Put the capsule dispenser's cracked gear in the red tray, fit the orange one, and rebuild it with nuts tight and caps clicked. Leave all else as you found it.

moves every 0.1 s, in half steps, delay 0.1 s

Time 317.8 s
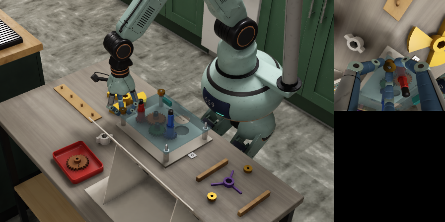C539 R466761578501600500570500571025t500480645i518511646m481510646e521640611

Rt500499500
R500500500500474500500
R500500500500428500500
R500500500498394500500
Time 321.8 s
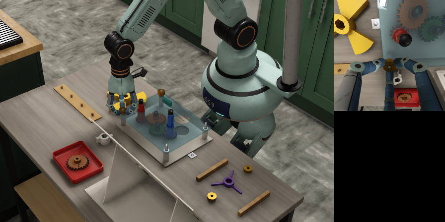C539 R466761578500600500493500400021t500482646i516510646m485510646e521640611

R500500500502612500500
R500498500502610500500
R500498500500612500500
R500498500500612502500
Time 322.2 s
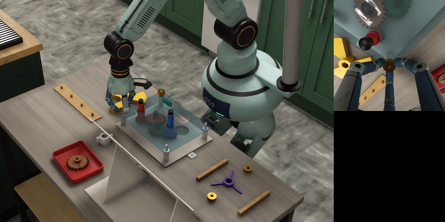C539 R466761578500600501427500432021t500482646i516510646m485509646e521640611

R500498500502610500500m518486488
R500498500502610500500
R500498500500610502500t500511495i486493493m512489493
R500498500500612502500
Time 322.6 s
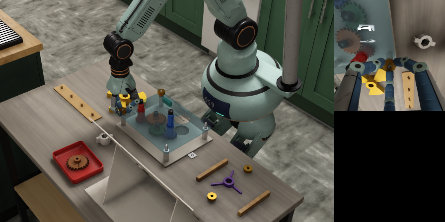C539 R466761578500600501400500509021t500481646i516509646m485510646e521640611

R500500498500612500500t500513494i484494492m512487492
R498500498500612500500t500515493i480494490m514485490
R496500498502610500500t500516492i477495488m516486489
R498500500502612500500i476498488m517483487
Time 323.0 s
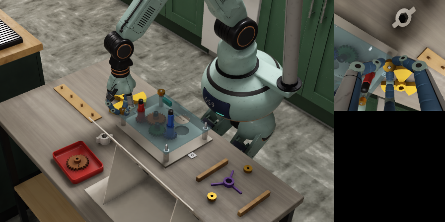C539 R466761578500600500441500580020t500482646i517503645m485511646e521640611

R500498502502614502500t500516492i477502490m516480487
R500498502502614502500i476505490m514476487
R500498502500612502500i475507490m512474487
R502498502500588500500i475510491m510471487
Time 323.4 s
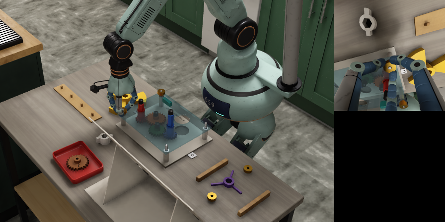C539 R465761577500600500521500598020t500483645i516499644m489517646e520640611

R506498502500542500500
R506498498500512500500t501515492i479510492m509469487
hold
Rt501517491m508469487
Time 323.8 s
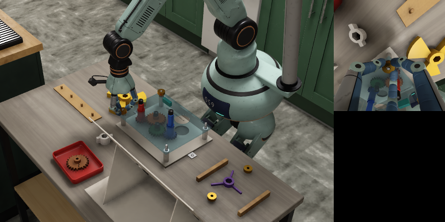C539 R465761578500600500548500588018t500482646i514504644m491517645e520640611

Rt500509496i490501496m507485494
Rt500500501i500499500m501500500
Rt500498500i502500500m498501500
Rt500496500i502502500m495501500
Rt500492499i505506500m490502500
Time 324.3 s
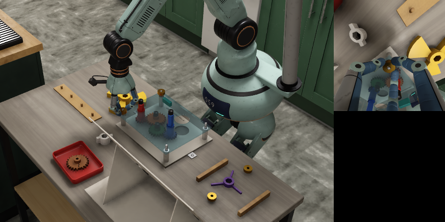C539 R465761578500600500548500588023t500481647i517504645m492520645e521640611

Rt500492500i506508501m489501501
Rt500496500i506509501m490495501
Ri503506501
Ri501503501m497495501
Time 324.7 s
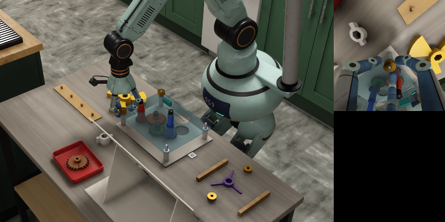C539 R466761578500600500548500588037t500473646i523511646m480519646e521640611

hold
Rm499498500
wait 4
R500502500
hold
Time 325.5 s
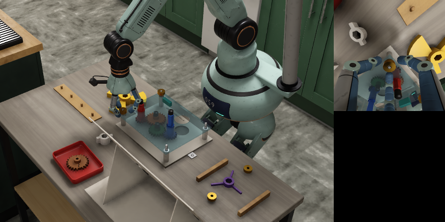C539 R466761578500600500548500588038t500473646i524514647m477513646e521640611

hold
hold
R500482500
R500464500500494500500
R502446498500462500500
